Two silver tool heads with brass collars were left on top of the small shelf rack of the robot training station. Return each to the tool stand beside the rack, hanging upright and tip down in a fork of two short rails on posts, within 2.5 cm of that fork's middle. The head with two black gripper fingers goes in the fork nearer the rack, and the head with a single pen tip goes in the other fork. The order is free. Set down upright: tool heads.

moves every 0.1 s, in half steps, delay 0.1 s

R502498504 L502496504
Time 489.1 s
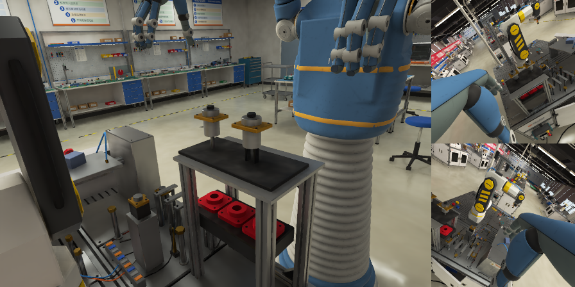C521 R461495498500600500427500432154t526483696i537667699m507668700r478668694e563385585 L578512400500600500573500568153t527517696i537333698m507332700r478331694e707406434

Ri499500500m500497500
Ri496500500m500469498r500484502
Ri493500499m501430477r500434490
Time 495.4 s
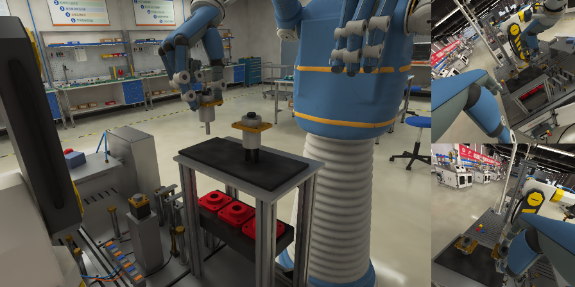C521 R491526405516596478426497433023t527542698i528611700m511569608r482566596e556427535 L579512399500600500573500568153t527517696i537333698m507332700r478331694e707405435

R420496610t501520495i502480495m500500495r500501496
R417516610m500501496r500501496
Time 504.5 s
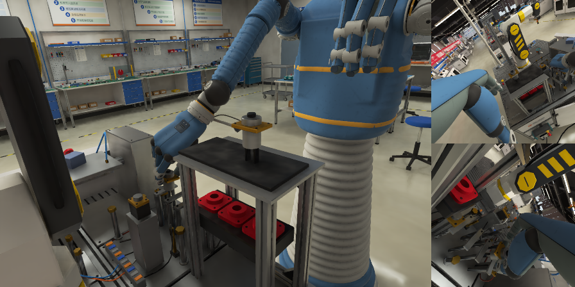C521 R456601448466589531432500426025t526541697i527611699m511572601r482568590e557469518 L578512400500600500573500568153t527517696i537333698m507332700r478331694e707406435

R502564504e456576515 Le483508490
R502550507e463566512
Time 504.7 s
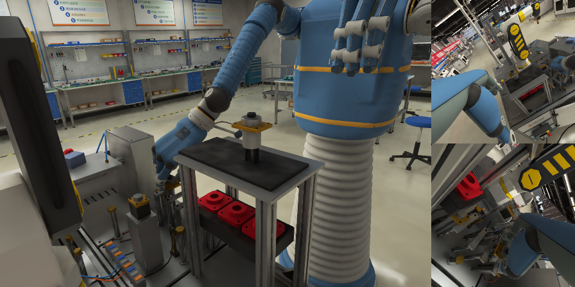C521 R457608447466589531432500426024t527541697i527611699m511572601r482568590e553476519 L579512400500600500573500568153t527517696i537333698m507332700r478331694e707406435

R499544512e468560513
R499526512t501519496i503481496e476542512 L498496506
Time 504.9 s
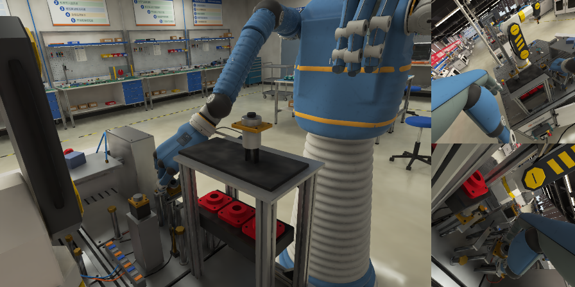C521 R457613447466589531432500427016t528547696i528605698m511572601r482568590e551479520 L579512399500600500573500568153t527517696i537333698m507332700r478331694e707405435

R500506507497498500500t501517497e481530508
Rt500517496e481530508 Le489518492
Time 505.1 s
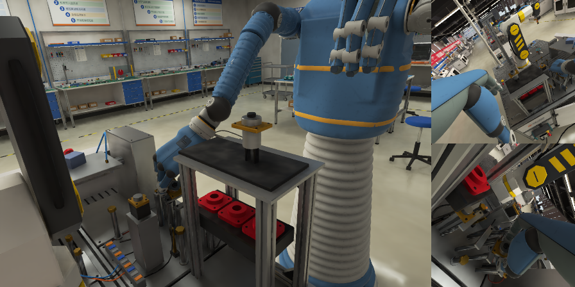C521 R456613447466589531432499426015t528547696i528605698m511572601r482568590e551479520 L578512400500600500573500568153t527517696i537333698m507332700r478331694e707405435

hold
Rt500514497i502487497
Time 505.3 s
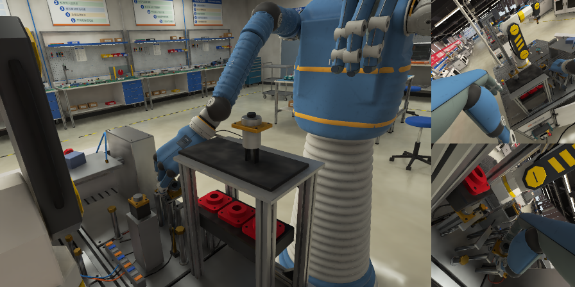C521 R457613447466589530432499426015t528547696i528605698m511572601r482568590e550480520 L579512400500600500573500568153t527517696i537333698m507332700r478331694e707406435

R501508508500500500500t500509498i501491498
R500502510t500503499i500497499 L498498506
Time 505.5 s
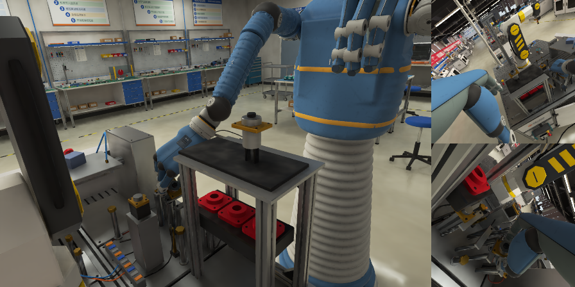C521 R457613447466589530432499426016t528547697i528605698m511572601r482568590e550480520 L579512400500600500573500568153t527517696i537333698m507332700r478331694e707406435

R500498510t500499500i500501500e477520510
R501496508t500498500i500502500e476518512
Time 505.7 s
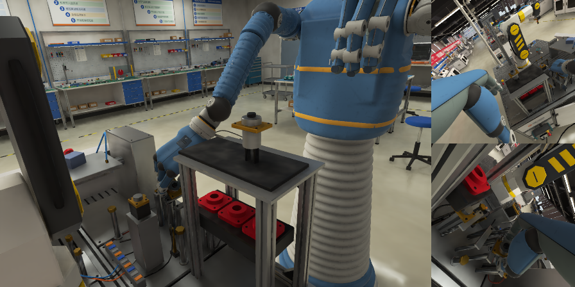C521 R456613447466589530432499426017t527546696i528606698m511572601r482568590e550479520 L578512400500600500573500568153t527517696i537333698m507332700r478331694e707406435

Rt500497500i500503500
Rt500496500i499504500
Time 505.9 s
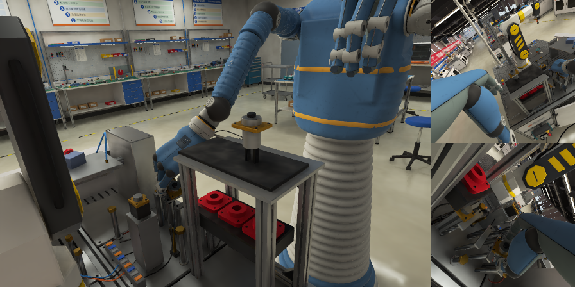C521 R456613448466589531432499426019t527544697i528607698m511572601r482568590e549479521 L578512400500600500573500568153t527517696i537333698m507332700r478331694e707406435

R506496505t500485501i499514501m500499508r500498507
Rt500481501i499517501m500497511r500496510
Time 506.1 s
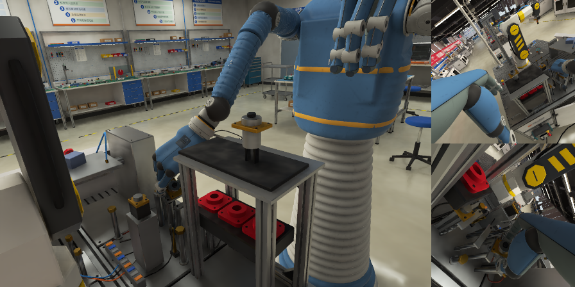C521 R456613448466589530432499426026t527540697i527612699m511571603r482568591e549479521 L578512400500600500573500568153t527517696i537333698m507332700r478331694e707406435

Rt499484501m500499514r500496511
Ri499507500m500500510r500499509
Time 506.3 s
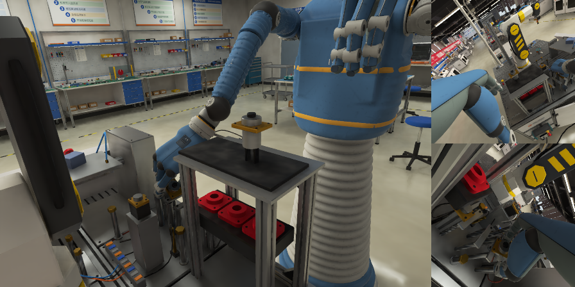C521 R456613448466589530432499426041t527529698i527622699m511569610r482565598e549479521 L579512400500600500573500568153t527517696i537333698m507332700r478331694e708406435

R505496504m500501507r500500506
R508488499500506497500t500499500
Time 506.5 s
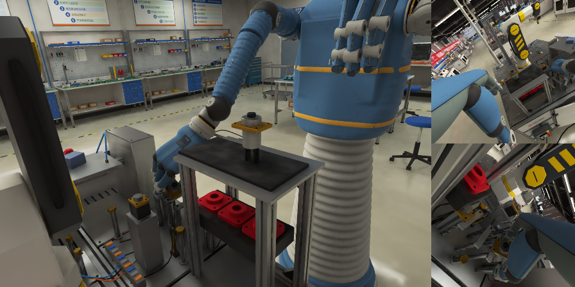C521 R456613448466589530432499426048t527524698i527626699m511570617r482564603e549479521 L579512400500600500573500568153t527517696i537333698m507332700r478331694e708406435

R515480494500512493500t500499500r500500502e459526522
R517470488500518490500e452532524
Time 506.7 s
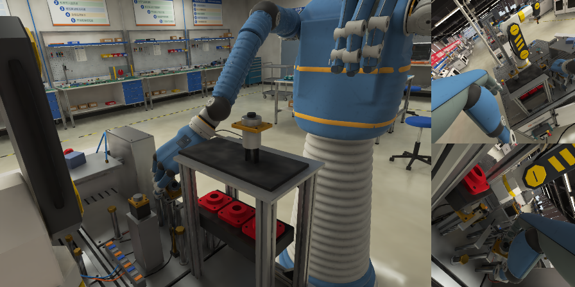C521 R457612447468589531430500428049t526523698i526626699m511570619r482564606e548478521 L578512400500600500573500568153t527517696i537333698m507332700r478331694e707406435

R516470489501518488500e460536523
R511478496500512490500
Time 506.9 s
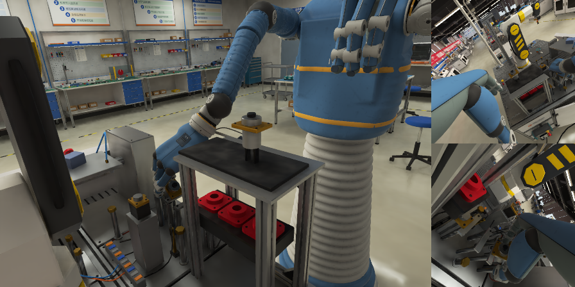C521 R458610446471590533427502431049t526523698i526626699m511570619r482564606e546478522 L578512400500600500573500568153t527517696i537333698m507332700r478331694e707406435

hold
hold
